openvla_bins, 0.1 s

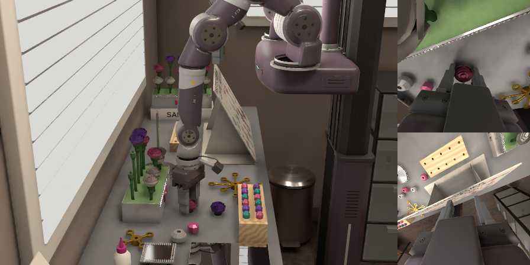R 75 -273 1949, 0 94 35, 31 -33 89, 51. L -27 207 1491, 1 94 35, 54 -30 78, 41. Base. Camera 741, 0 -94 -35

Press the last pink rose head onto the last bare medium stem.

128 128 128 128 128 128 138 128 128 128 128 128 128 84 128 128 128
